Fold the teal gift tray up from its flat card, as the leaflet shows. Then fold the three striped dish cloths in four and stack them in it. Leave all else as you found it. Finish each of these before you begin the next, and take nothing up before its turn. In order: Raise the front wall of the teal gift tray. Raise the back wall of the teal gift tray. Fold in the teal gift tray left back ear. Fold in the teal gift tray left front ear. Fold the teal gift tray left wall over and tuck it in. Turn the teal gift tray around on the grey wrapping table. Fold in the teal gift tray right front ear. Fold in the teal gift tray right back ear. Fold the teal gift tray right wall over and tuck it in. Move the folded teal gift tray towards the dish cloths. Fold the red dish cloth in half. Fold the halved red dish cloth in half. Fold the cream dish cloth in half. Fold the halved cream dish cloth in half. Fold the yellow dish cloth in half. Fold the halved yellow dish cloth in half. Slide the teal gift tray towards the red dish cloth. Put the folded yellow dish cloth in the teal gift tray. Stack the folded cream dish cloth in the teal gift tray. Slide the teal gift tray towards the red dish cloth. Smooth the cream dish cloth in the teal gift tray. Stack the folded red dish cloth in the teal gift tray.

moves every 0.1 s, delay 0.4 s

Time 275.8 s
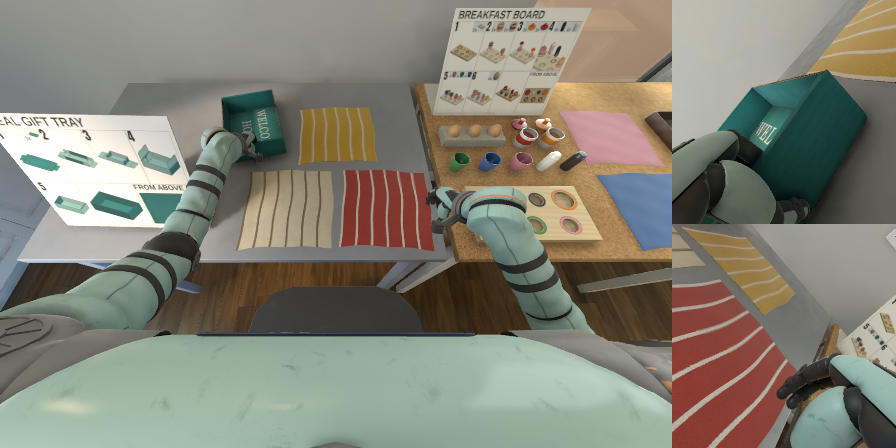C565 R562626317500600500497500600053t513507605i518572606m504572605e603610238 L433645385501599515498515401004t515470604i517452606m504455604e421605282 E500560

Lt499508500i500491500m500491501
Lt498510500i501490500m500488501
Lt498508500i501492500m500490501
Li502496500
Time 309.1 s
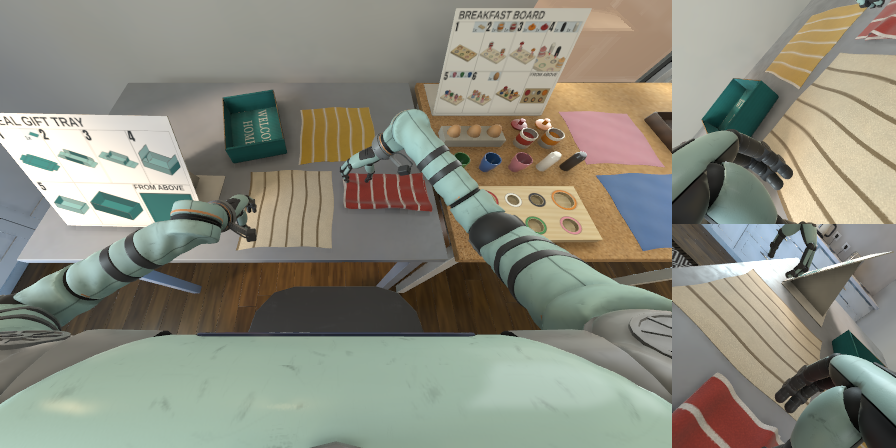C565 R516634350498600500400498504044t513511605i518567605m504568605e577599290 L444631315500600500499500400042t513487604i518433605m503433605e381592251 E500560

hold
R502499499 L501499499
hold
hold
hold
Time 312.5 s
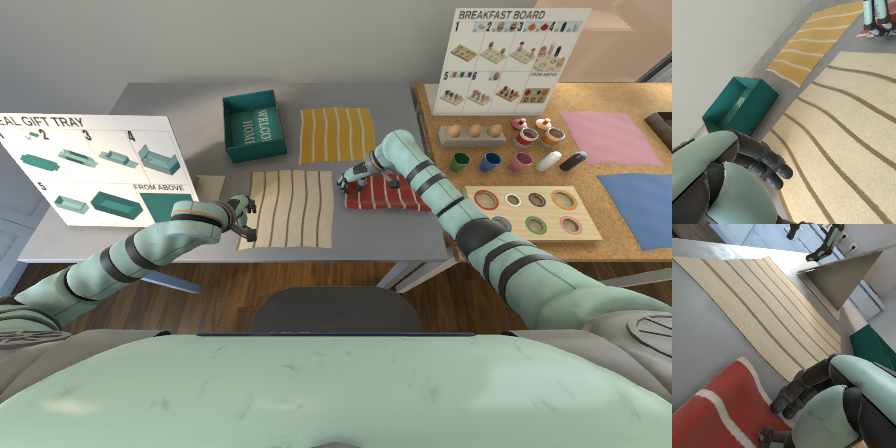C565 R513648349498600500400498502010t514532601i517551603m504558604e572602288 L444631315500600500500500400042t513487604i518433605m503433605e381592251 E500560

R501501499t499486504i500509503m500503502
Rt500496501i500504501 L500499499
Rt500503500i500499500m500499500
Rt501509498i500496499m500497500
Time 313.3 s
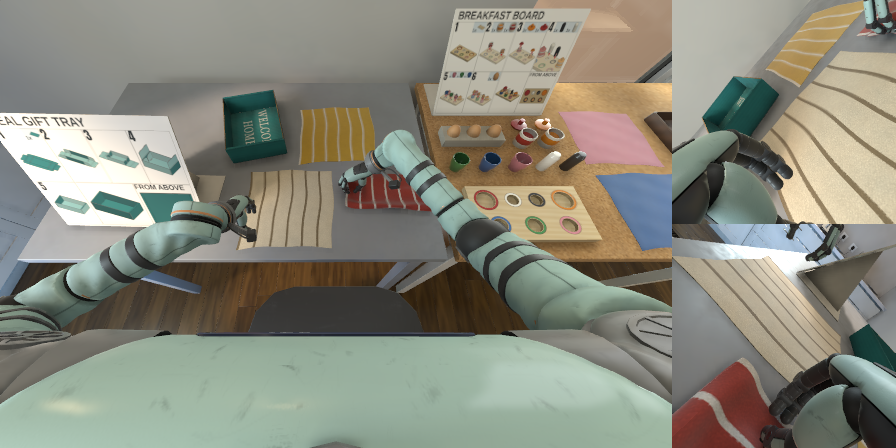C565 R513648349498600500400498502008t513532603i518551604m504554604e572602288 L444631315500600500500500400042t513487604i518433605m503433605e381592251 E500560

R501501499t503512494i500489495m500497499
R501499499t500489505i501501502m500501503
Rt501496502i501500500m500502501
Rt502507497i500493497m500497499
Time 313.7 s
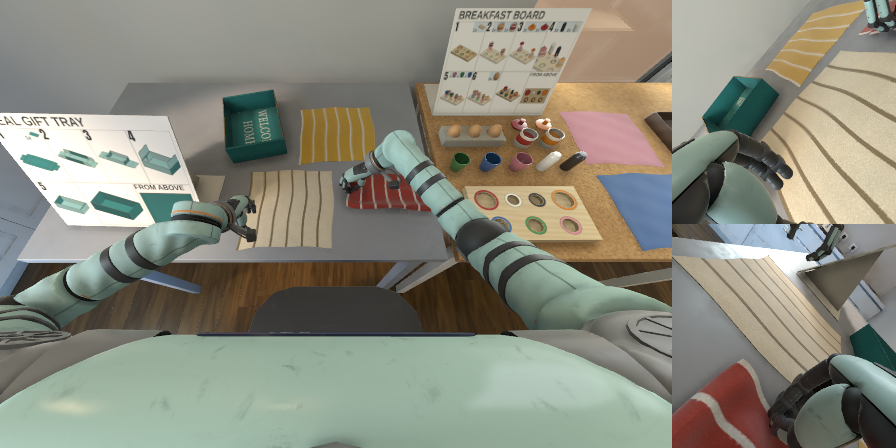C565 R513648349498600500400498502000t512542600i517547603m504547603e572602288 L444631315500600500500500400042t513487604i518433605m503433605e381592251 E500560

Rt503520490i499487494m500494497
Rt503518491
Rt503514493i499489496m500496499
Rt501488504i501503502m500502502
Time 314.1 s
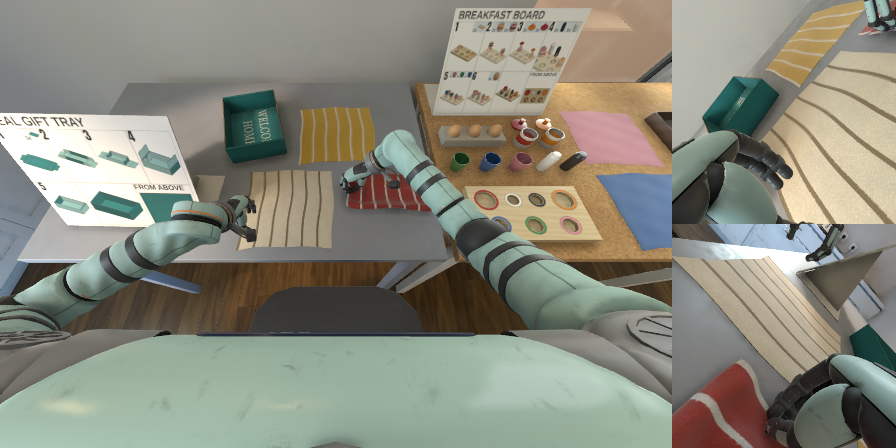C565 R513648349498600500400498502000t512537602i518547604m504548604e572602288 L444631315500600500500500400042t513487604i518433605m503433605e381592251 E500560

R501497500t502486504i501506502m500504502
R501491500i501506502
R500486499t501491502i500507502m500505501
R501489499t500490500i500508500m500508500
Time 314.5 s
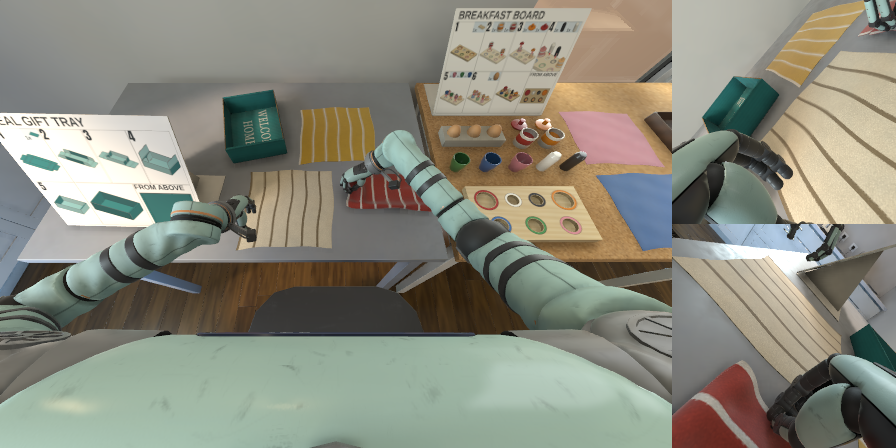C565 R513648349498600500400498502000t511541601i517546604m503546604e572602288 L444631315500600500500500400042t513487604i518433605m503433605e381592251 E500560

R502495499500500501500t500487500i500511499m500513500
R502497498t500484500i500515499m500516500
Rt500483500i500516500m500517500
R502498499
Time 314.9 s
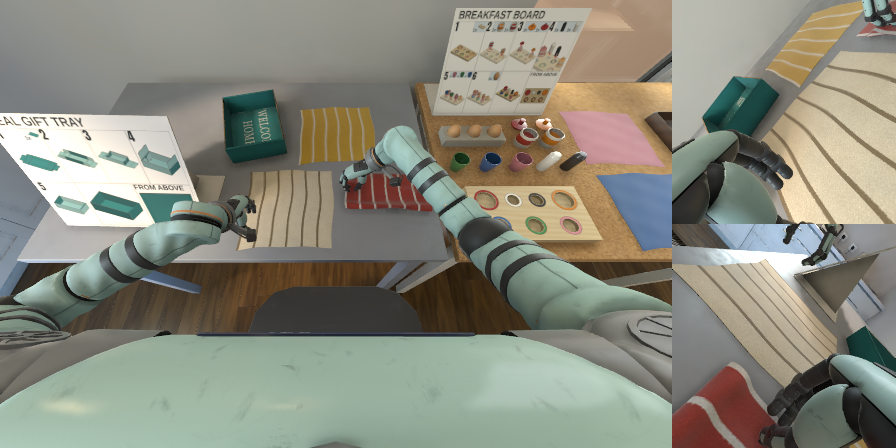C565 R513645349498600500400498502013t513527605i518554606m503552605e573601288 L444631315500600500500500400042t513487604i518433605m503433605e381592251 E500560

hold
R502498499
R502498499500500501500
R502497499
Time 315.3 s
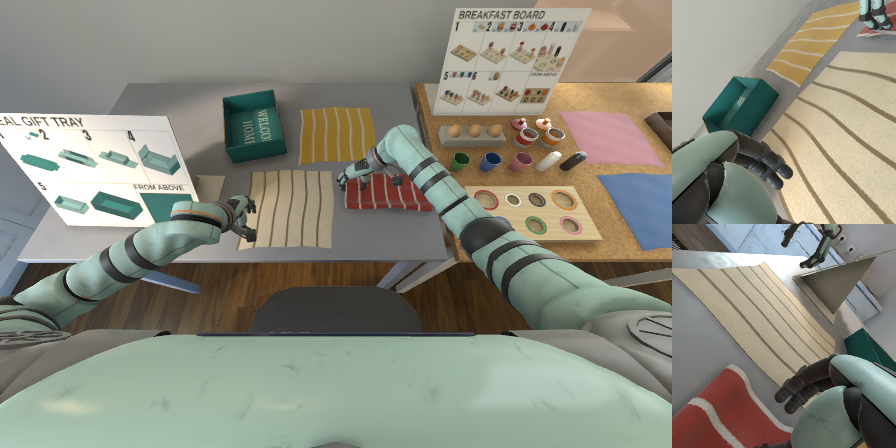C565 R514644349497600500400497502046t513511605i518569606m503569605e574601288 L444631315500600500500500400042t513487604i518433605m503433605e381592251 E500560

R502497499
R502498499
R502498499
hold
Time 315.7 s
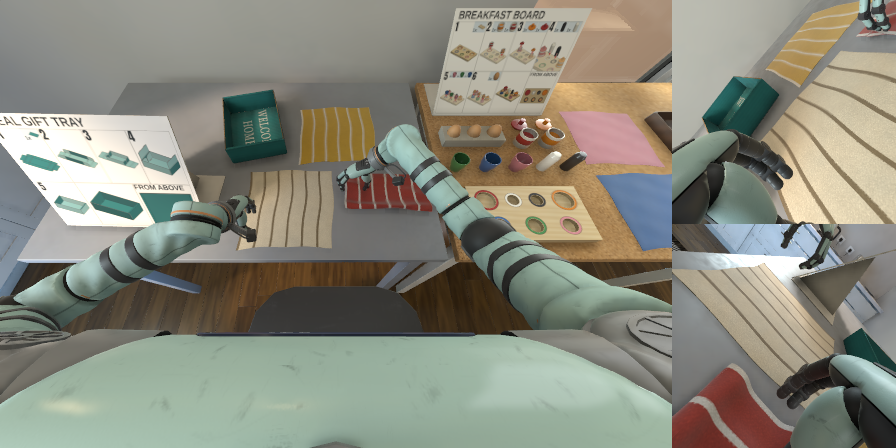C565 R514644349496600500400496502054t513506604i518572606m503573605e574601288 L444631315500600500500500400042t513487604i518433605m503433605e381592251 E500560

hold
R502499499
R506505498
R510509497
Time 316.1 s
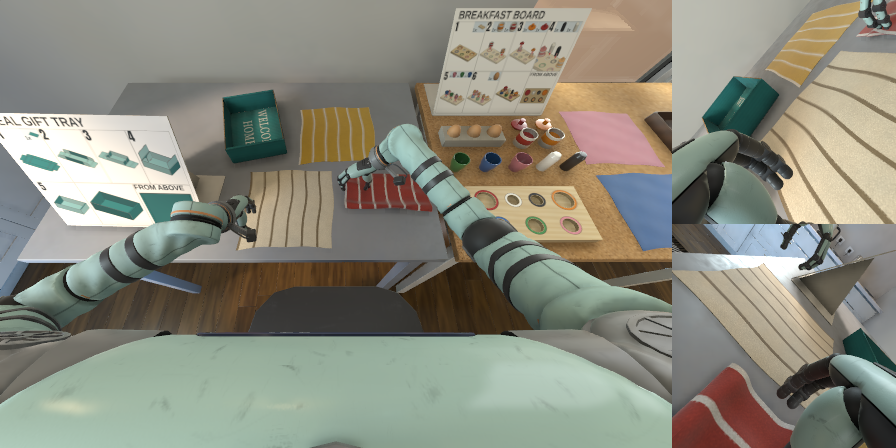C565 R515643349496600500400496502054t513506604i518573606m503573605e575601288 L444631315500600500500500400042t513487604i518433605m503433605e381592251 E500560

R507506498
hold
R501499499
hold
hold
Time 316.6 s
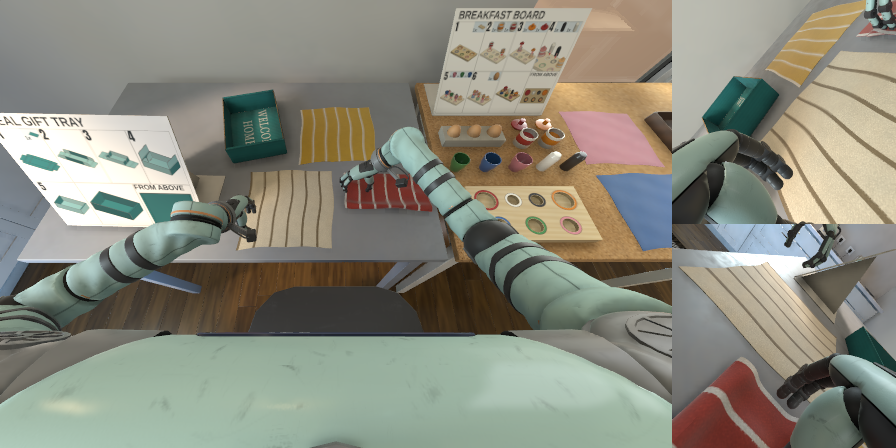C565 R517646348496600500400496502054t513506604i518573606m503573605e576602286 L444631315500600500500500400042t513487604i518433605m503433605e381592251 E500560

R500500499
R500502499
R500502499501500500500
R501501499
R501500499
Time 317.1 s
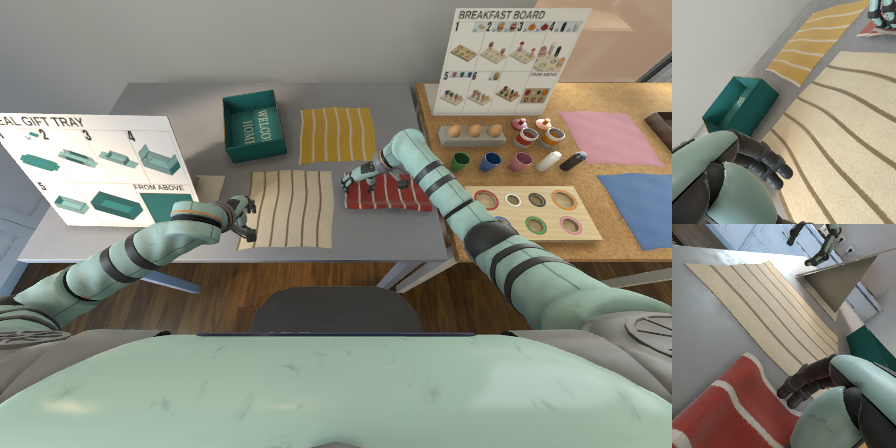C565 R518647348496600500400496502054t513506604i518573606m503573605e576602286 L444631315500600500500500400042t513487604i518433605m503433605e381592251 E500560

R501501499
R500502499
R501503499t500502500i500498500m500498500
R502503499t500510500i500495500m500497500
R503503499t501521498i499488499m500494499
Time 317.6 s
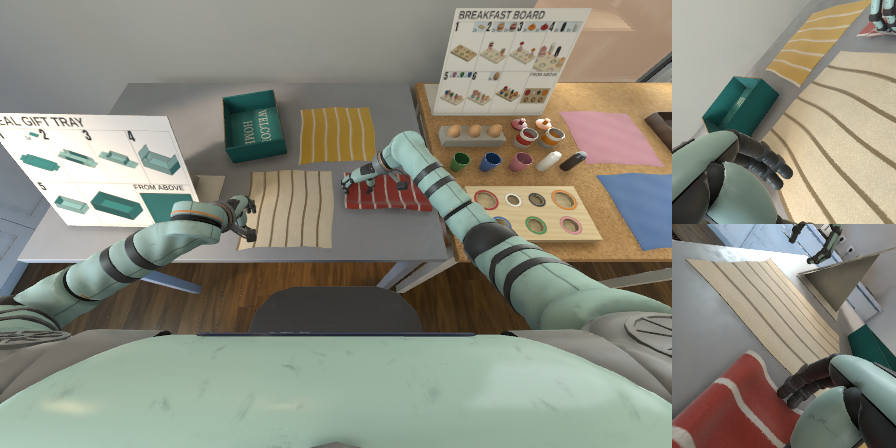C565 R518648348496600501400496502054t513506604i518573606m503573605e575603286 L444631315500600500500500400042t513487604i518433605m503433605e381592251 E500560

R503503499t502532494i499481497m500490498
R503504499t503535490i499479495m500488498
R503503499t503524492m500488498
R503501499t501509498i500492499m500492500
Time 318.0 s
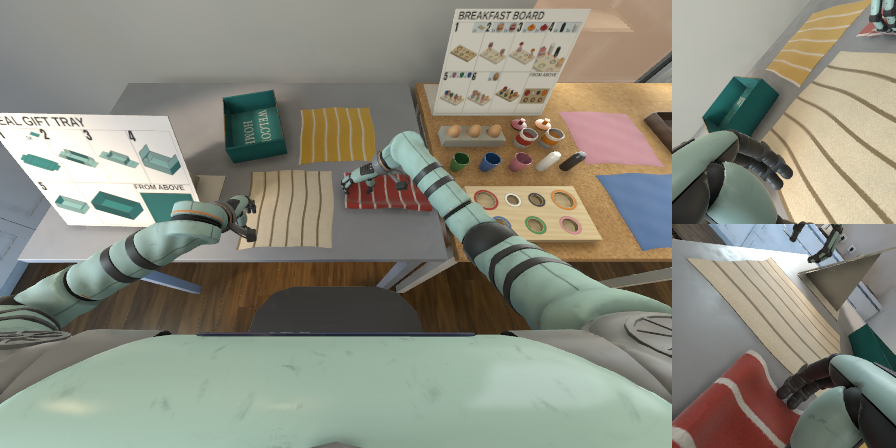C565 R518648349497600501400497502052t512506604i518571606m503571605e575603286 L444631315500600500500500400042t513487604i518433605m503433605e381592251 E500560

R504501499t500497503i500499501m500498501
R504502499t499487505i501504502m500502502
R504503499t498480506i501508502m500504502
R504503499t498484504i501506502m500502502
